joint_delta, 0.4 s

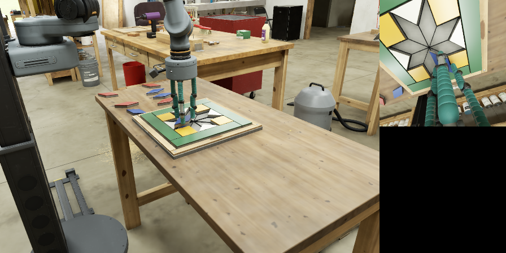R joints 43 -4 48 122 -1 12 -66, 419 -305 56, 1 0 -100, 39 -92 0, 47. Torso joints 881. Base. Camera -8 -1116 451, 44 79 -43, 87 -50 -4

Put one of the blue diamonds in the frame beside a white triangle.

R492506510493468501529496
